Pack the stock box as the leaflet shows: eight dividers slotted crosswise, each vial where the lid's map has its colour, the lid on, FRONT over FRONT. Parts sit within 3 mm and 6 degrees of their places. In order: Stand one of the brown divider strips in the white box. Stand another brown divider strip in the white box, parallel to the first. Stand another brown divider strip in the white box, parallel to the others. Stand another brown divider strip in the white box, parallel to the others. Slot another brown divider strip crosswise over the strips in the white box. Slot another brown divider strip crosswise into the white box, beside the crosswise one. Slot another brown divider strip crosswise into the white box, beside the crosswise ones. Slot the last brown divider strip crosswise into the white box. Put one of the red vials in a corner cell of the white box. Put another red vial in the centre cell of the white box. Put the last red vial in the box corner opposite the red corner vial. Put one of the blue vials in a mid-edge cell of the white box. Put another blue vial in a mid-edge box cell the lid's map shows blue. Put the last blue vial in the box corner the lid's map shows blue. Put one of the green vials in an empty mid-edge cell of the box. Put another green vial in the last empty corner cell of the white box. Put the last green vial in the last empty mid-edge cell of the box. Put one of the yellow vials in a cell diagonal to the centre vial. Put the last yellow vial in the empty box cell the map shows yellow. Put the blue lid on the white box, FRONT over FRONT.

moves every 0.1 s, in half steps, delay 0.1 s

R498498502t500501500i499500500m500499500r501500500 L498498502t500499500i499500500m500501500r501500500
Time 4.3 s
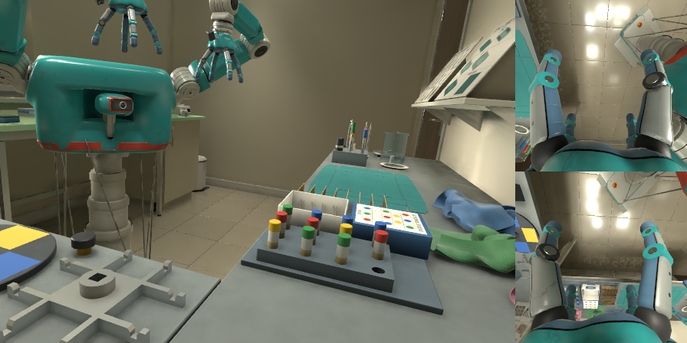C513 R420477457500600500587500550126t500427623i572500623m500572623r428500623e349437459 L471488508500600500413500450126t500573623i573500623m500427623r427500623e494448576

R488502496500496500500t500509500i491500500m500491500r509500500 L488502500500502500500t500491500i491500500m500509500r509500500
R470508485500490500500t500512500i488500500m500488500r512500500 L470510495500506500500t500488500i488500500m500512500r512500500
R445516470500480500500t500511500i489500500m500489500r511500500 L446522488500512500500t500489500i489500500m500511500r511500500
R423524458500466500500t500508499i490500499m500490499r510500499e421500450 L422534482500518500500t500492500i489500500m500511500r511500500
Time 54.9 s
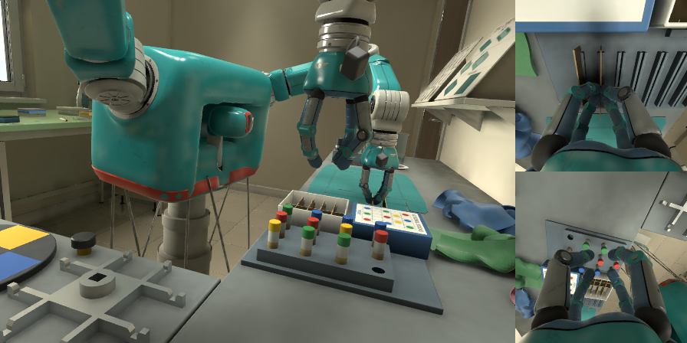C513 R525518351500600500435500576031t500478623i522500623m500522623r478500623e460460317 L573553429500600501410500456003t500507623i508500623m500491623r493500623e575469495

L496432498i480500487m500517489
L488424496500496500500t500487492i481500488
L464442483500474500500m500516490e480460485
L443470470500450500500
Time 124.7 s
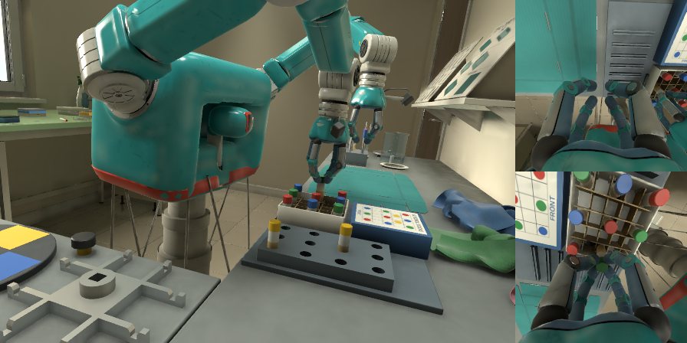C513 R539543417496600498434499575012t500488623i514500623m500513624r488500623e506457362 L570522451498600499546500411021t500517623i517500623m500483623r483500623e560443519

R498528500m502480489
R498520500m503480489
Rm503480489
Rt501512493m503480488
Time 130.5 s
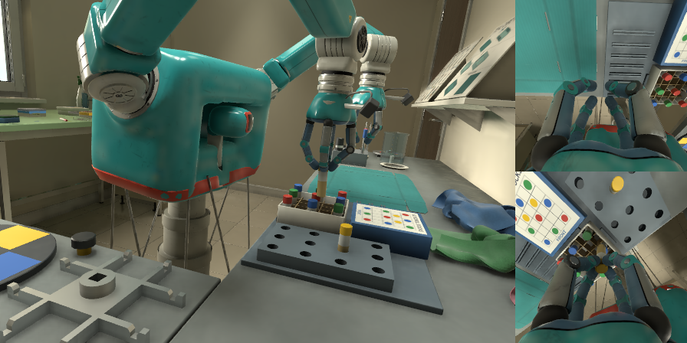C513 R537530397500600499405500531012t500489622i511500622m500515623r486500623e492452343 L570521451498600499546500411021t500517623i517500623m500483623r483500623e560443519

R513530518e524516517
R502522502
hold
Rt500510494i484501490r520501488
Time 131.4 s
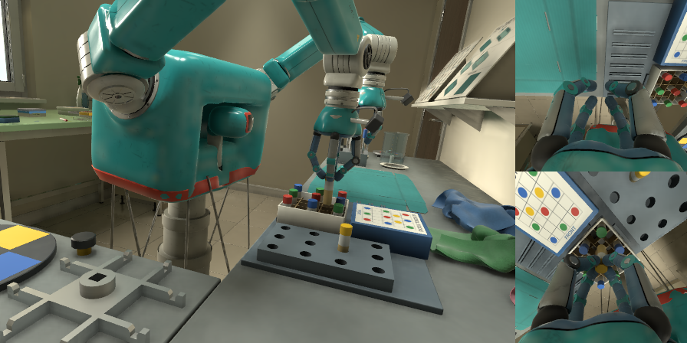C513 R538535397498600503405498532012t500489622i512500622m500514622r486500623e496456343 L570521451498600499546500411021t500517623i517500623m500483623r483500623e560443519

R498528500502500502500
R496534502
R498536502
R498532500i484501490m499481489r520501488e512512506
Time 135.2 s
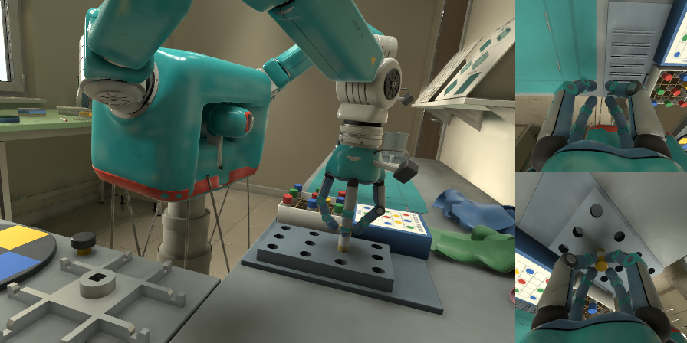C513 R539547366500600500405500532017t500486623i515500624m500516623r485500623e485465327 L570521451498600499546500411021t500517623i517500623m500483623r483500623e560443519

Rt500504500i494500500m500496500r505500500
Rt500501500i497500499m500499500r502500499
Rt500505497i490500495m500491496r510500495
R498494500t500510494i483500490m500484491r517500490
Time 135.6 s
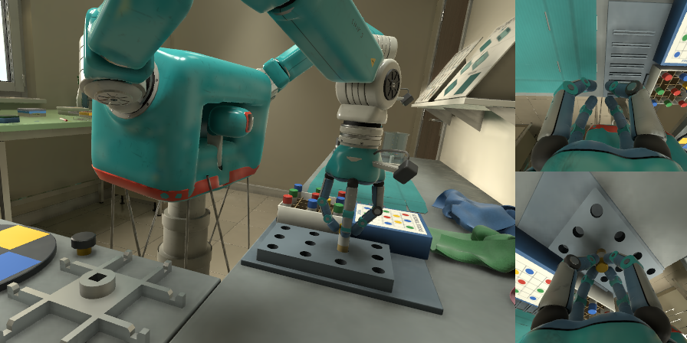C513 R539547366500600500405500532015t500487623i513500624m500516623r486500624e485464327 L570521451498600499546500411021t500517623i517500623m500483623r483500623e560443519

R498476500t500513492i480500487m500481488r520500487
R500452502m500481489r520500488
R500424502t500511493e480466505
R500410506r519500489e480460509
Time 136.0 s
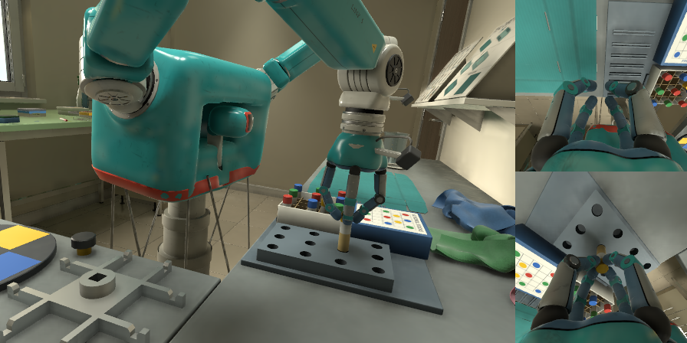C513 R539536366500600500405500532012t500489622i512500623m500515622r487500623e482460327 L570522451498600499546501411021t500517623i517500623m500483623r483500623e560443519

R499428528e495466518
R502458558i482500489e519476531
R505482588e539482545
R507492606e550486557
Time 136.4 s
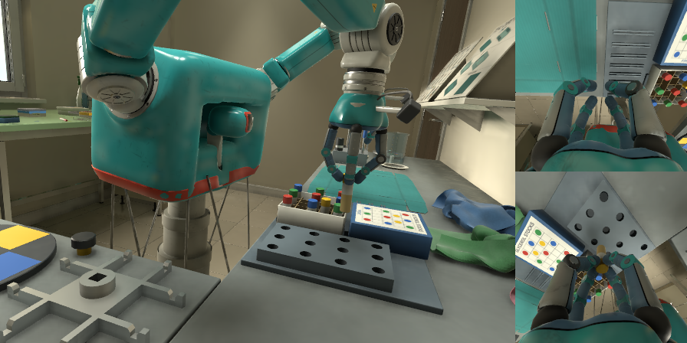C513 R540528378500600500405500532012t500489622i512500623m500515622r487500623e485454334 L570522451498600499546501411021t500517623i517500623m500483623r483500623e560443519

R507498614502502500500e554488566
R507500612e552490570
R507502606e548494571
R505506592
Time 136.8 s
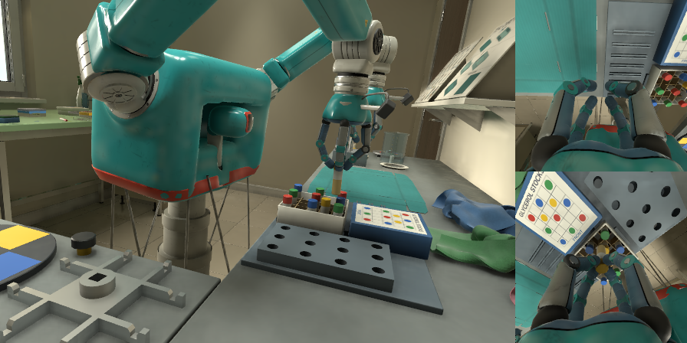C513 R542529401500600500405500532012t500489622i512500623m500515622r487500623e497452349 L570521451498600499546500411021t500517623i517500623m500483623r483500623e560443519

R502520558
R499530524
R498522504
R498506500
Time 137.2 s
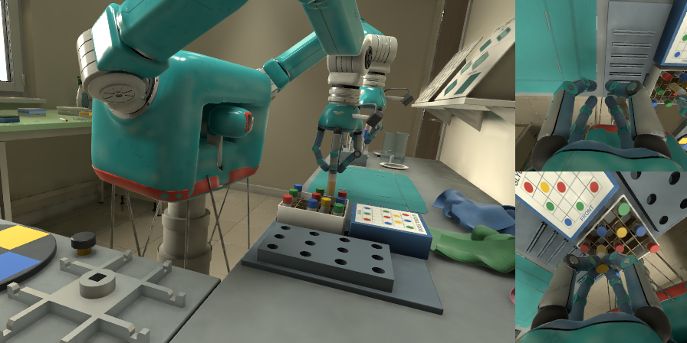C513 R542534409500600500405499533012t500489622i512500623m500515622r487500623e501455354 L570522451498600499546501411021t500517623i517500623m500483623r483500623e560443519

hold
hold
R500506500500500502500
R500516500500500506500
R500524500
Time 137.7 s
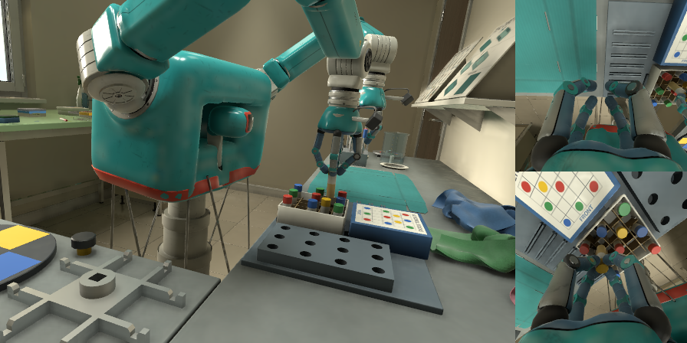C513 R542535409499600500405498533012t500489622i512500623m500515622r487500623e503456354 L570521451498600499546500411021t500517623i517500623m500483623r483500623e560443519

R500528500
R498532500e510512506
R498536500e510514504
R498534500e510516502
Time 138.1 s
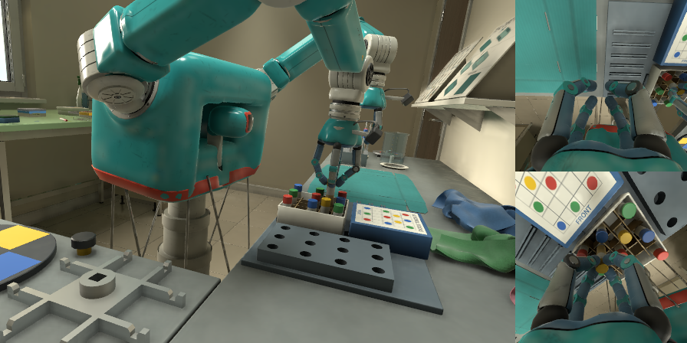C513 R542542409497600500406497533012t500489622i512500623m500515622r487500623e505460355 L570521451498600499546500411021t500517623i517500623m500483623r483500623e560443519

R498528500e508514502
Rt500510495i481501489r519501489
R498502502
hold
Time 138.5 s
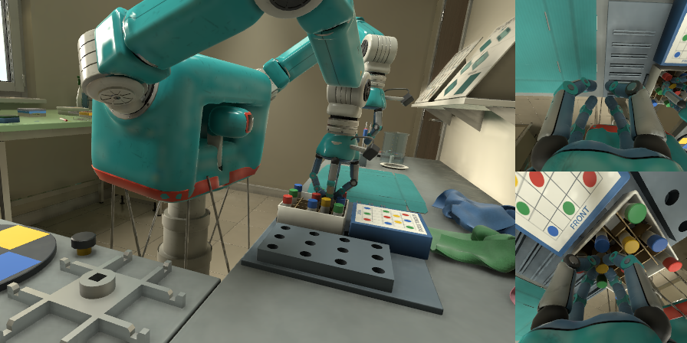C513 R542547409497600500406497533012t500489622i512500623m500515622r487500623e506461355 L570522451498600499546501411021t500517623i517500623m500483623r483500623e560443519

R498498500
Rt500508496i486501492m500486492r515501492
Rt500503499i495500498m500495498r505500498
R500500500t500499500i501500500m500501500r499500500
Rt500498500i502500500m500502500r498500500
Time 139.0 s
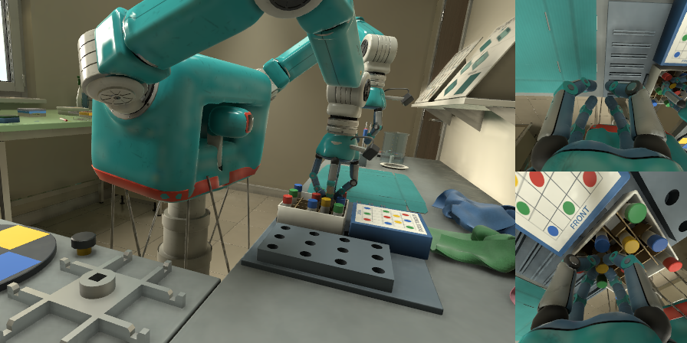C513 R542547409497600500405497533014t500488623i513500623m500515623r487500623e506461355 L570521451498600499546500411021t500517623i517500623m500483623r483500623e560443519

Rt500497500i503500500m500503500r497500500
Rt500496500i504500500m500504500r496500500
R498498502t500493500i507500500m500507500r493500500
R498494502t500493500m500504500
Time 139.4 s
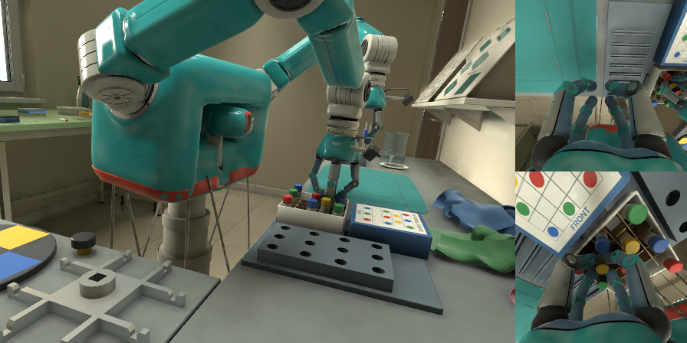C513 R542547409497600500406497533024t500483623i518500623m500520623r482500623e506462355 L570521451498600499546500411021t500517623i517500623m500483623r483500623e560443519

R498490502
R498480500
R498468500
R496454498500498498500
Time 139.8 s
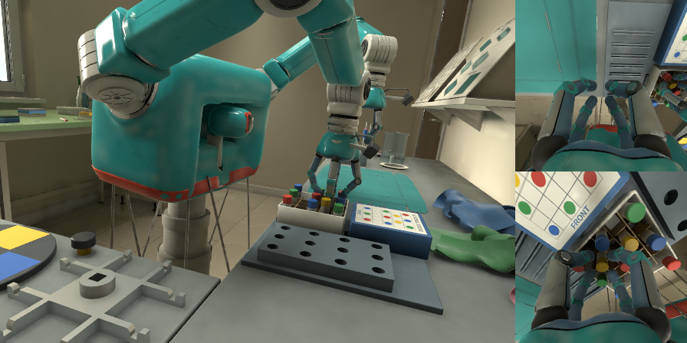C513 R542544409497600500405497533031t500478623i522500623m500522623r478500623e505460355 L570521451498600499546500411021t500517623i517500623m500483623r483500623e560443519

R492446494498498496500e478468491
R488454490e478470491
R488470490500500498500
R490486494500500498500
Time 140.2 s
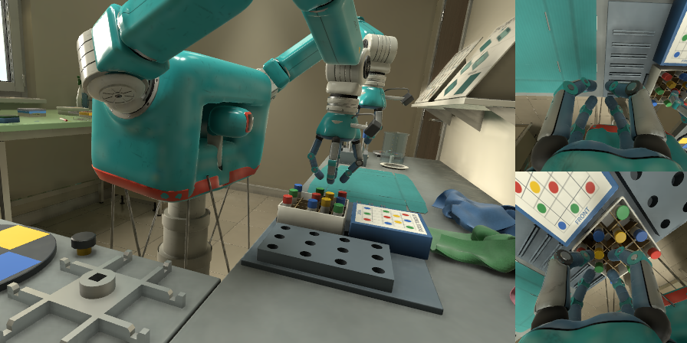C513 R541535407499600500405499532031t500478623i522500623m500522623r478500623e501455353 L570521451498600499546500411021t500517623i517500623m500483623r483500623e560443519

R496494498
hold
hold
hold
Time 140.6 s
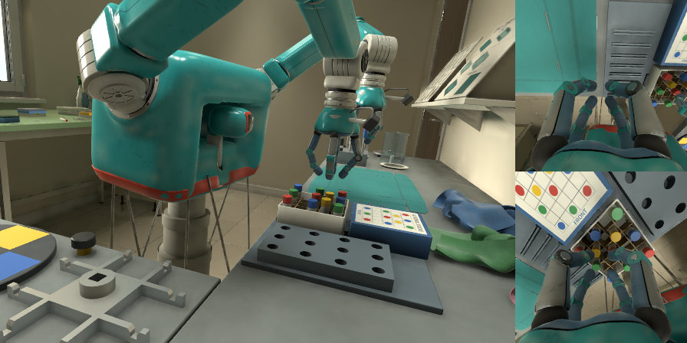C513 R540535407500600500405500532031t500478623i522500623m500522623r478500623e500454352 L570521451498600499546500411021t500517623i517500623m500483623r483500623e560443519

R498498500
R498498500
R498498498
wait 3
Rt500491501i504500500m500505501r495500500
Rt500488503i508500502m500508502r492500502
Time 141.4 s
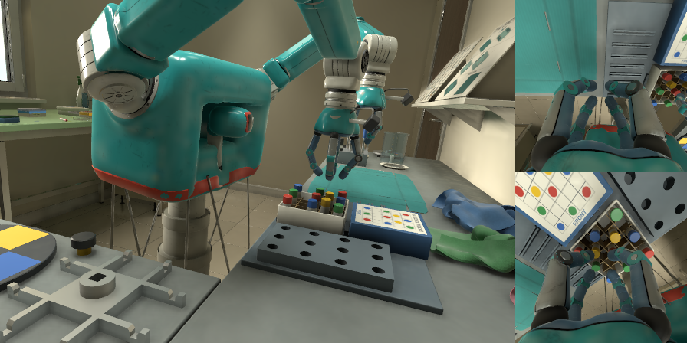C513 R540535406500600500405500532033t500476623i523500623m500523623r477500623e500454352 L570521451498600499546500411021t500517623i517500623m500483623r483500623e560443519

Rt500487502i508500502m500508502r492500502
Rt500487502i508500502m500508502r492500502
Rt500487501i508500502m500508502r492500502
Rt500487500i508500501m500508501r492500501
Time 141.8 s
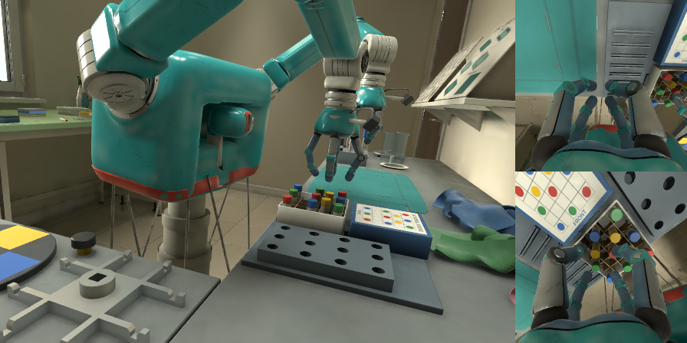C513 R540535406500600500405500532057t500461626i531500625m500532625r469500625e500454352 L570521451498600499546500411021t500517623i517500623m500483623r483500623e560443519

Rt500487499i509500501m500509501r491500501
Rt500487499i509500501m500509501r491500501
Rt500487498i509500500m500509500r491500500
Rt500488498i509500500m500509500r491500500
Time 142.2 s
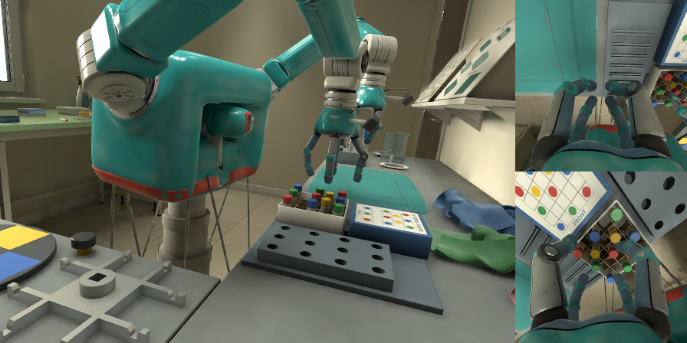C513 R540535406500600500405500532083t500445625i541500627m500542627r458500627e500454352 L570521451498600499546500411021t500517623i517500623m500483623r483500623e560443519

Rt500491498i509500500m500509500r491500500
Rt500493499i509500500m500509500r491500500
R502498500500504500500t500495499i509500499m500509499r491500499
R516498492496520502500t500496499i509500499m500509499r491500499
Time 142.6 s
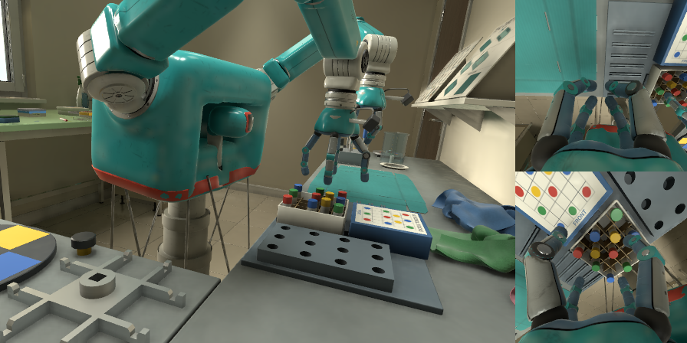C513 R540535406500600500405500533107t500433623i553500627m500553627r447500627e500454352 L570521451498600499546500411021t500517623i517500623m500483623r483500623e560443519

R534498485494538504500t500496499i509500498m500509498r491500498
R545498483492554506500i509500498m500509498r491500498e517502531
R547498479490566506500t500497500i508500498m500509498r491500498e519502537
R545496481490572508500t500497500i507500498m500509498r491500498e521508537
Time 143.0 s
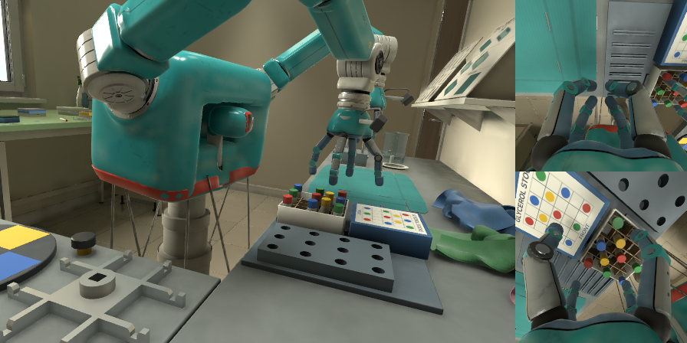C513 R548535403495600495420499560120t500429622i562500625m500562625r438500625e503455358 L570521451498600499546500411021t500517623i517500623m500483623r483500623e560443519

R541498481490574510500t500497499m500509497r491500497e523518533
R541500481492574512500t500496499i503500499m500508497r492500497e523524531
R541502483494572512500t500496498m500508497r492500497e521528527
R541502483496572512500t500496499e525536525
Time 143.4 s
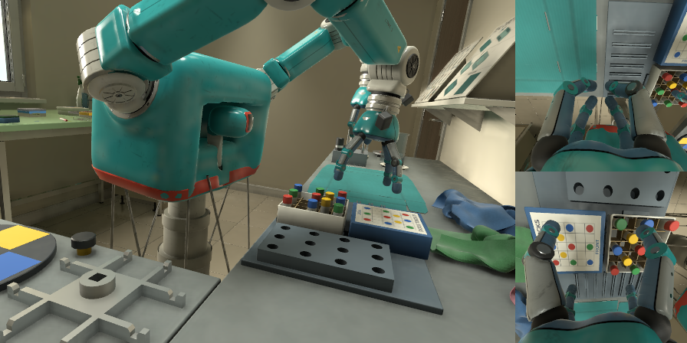C513 R557535399484599494464500593126t500424621i567500623m500572622r428500622e509460364 L570522451498600499546501411021t500517623i517500623m500483623r483500623e560443519

R541506481498572512500t500496498m500505498r496500498e525542521
R541518481500572512500t500496499m500504499r497500499
R537530481500566510500t500496498m500503499r497500499e524566503
R520540489500544506500m500503499
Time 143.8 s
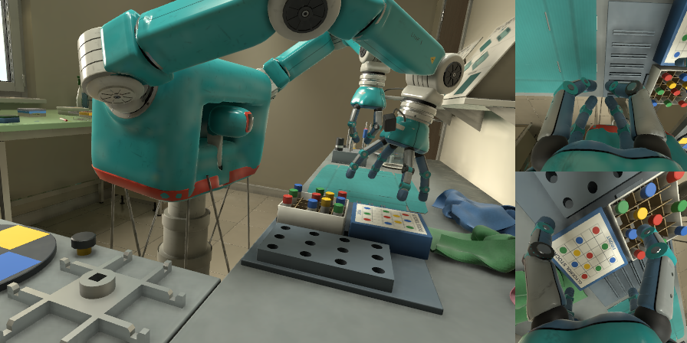C513 R566538395474597504517500599126t500419619i567500623m500579620r422500620e514471367 L570521451498600499546500411021t500517623i517500623m500483623r483500623e560443519

R504542496500522502500m500504498r498500499
R498526500500508500500r498500499
Rm500502499r498500499
hold
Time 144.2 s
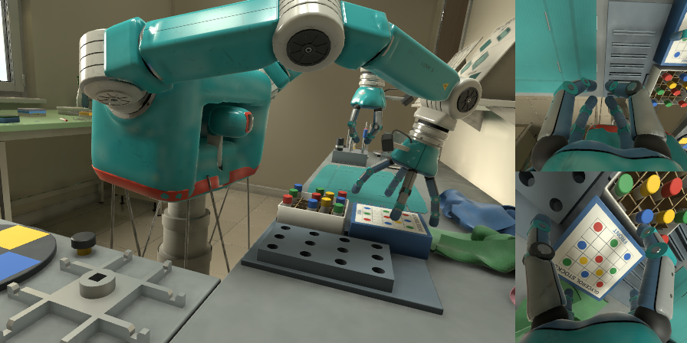C513 R567546394473596509532501595126t500417618i567500623m500583618r420500619e515476366 L570521451498600499546500411021t500517623i517500623m500483623r483500623e560443519

Rr499500500
Rr499500500
hold
R500496502
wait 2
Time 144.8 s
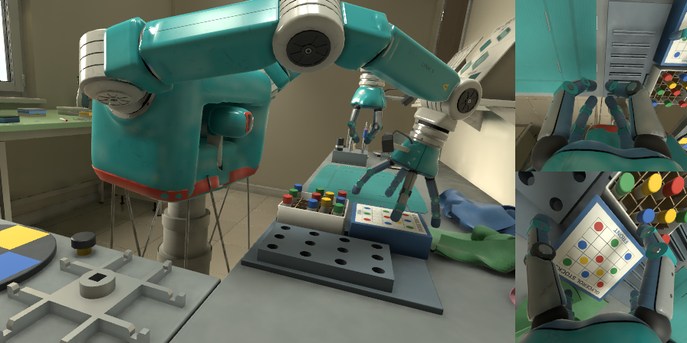C513 R568545394473596509532500595126t500417618i567500623m500583618r418500619e515476366 L570521451498600499546500411021t500517623i517500623m500483623r483500623e560443519

hold
R498510500
R498524500
R498532502
R500530500502500498500
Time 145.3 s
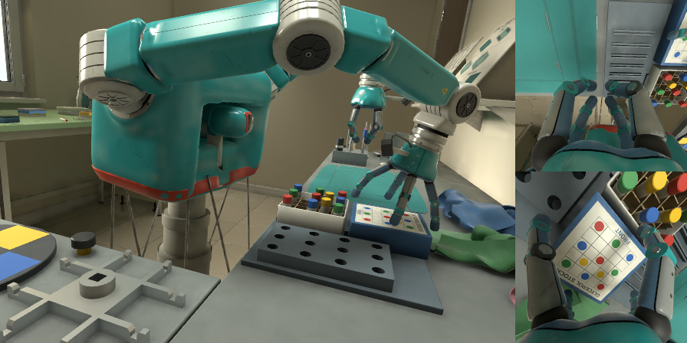C513 R568550394473596509532500595126t500417618i568500623m500583618r418500619e516479366 L570522451498600499546500411021t500517623i517500623m500483623r483500623e560443519

R500516500
R498504500500500500500
hold
hold
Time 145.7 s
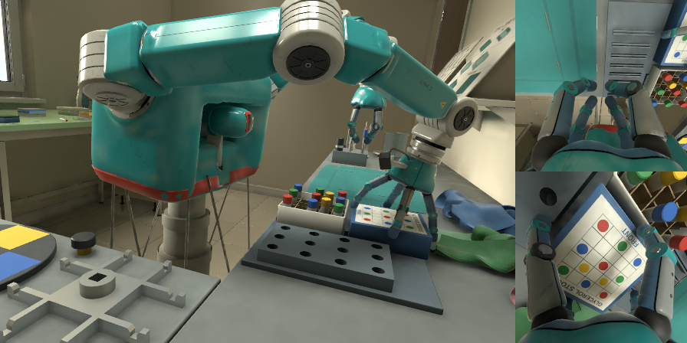C513 R568553394473596509532500595126t500417618i568500623m500583618r418500619e516481366 L570521451498600499546500411021t500517623i517500623m500483623r483500623e560443519

Rt500497498m500495503
Rt500509505m500493503
Rt500504503m500489505
Rt500513507m500489505
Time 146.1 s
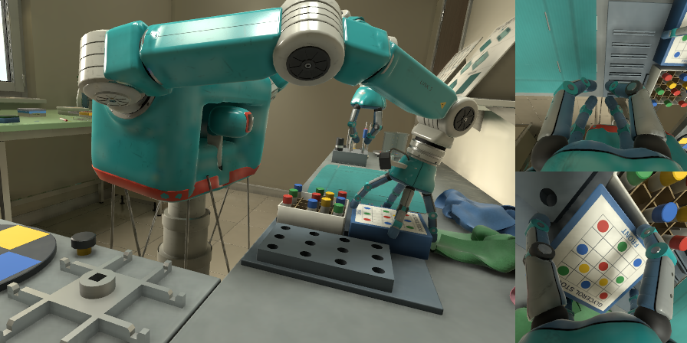C513 R568553394473596509532500595126t500422621i568500623m500576621r418500619e516481366 L570521451498600499546500411021t500517623i517500623m500483623r483500623e560443519

Rm500489504
Rt500506503m500489504
Rm500489504
Rm500489503
